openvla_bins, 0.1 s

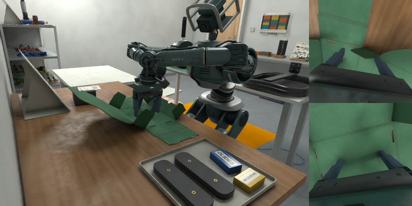R -48 37 1016, -32 94 13, -56 -30 77, 110. L -29 34 845, -4 94 35, -83 16 -54, 91. Base. Camera 399, 3 -94 -34

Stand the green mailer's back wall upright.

128 128 128 128 128 128 255 134 125 130 128 131 129 208 128 128 128
